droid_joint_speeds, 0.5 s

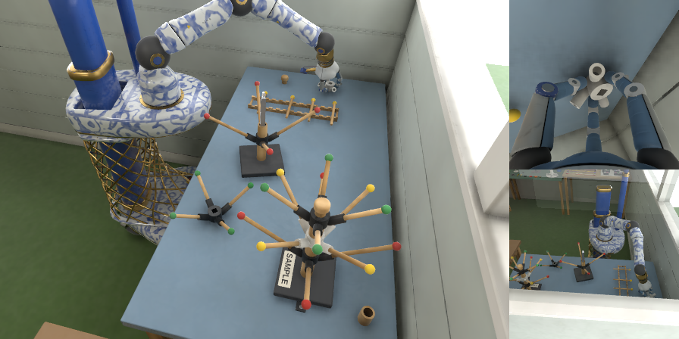R joints -31 63 -34 67 65 52 -81, 694 231 27, 23 37 -90, 45 78 44, 36, tips 0 -21 146, 25 13 153, -25 13 153. Torso joints 456. Base. Camera 469 -1070 819, -4 70 -71, 100 7 1

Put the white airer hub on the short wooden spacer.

[-0.04, -0.16, -0.10, 0.09, -0.05, 0.13, -0.02, 0.86, 0.000, 0.000, 0.000, 0.000, 0.000, 0.000, 0.000, 0.000, 0.000, 0.002, 0.000, 0.000, 0.000]
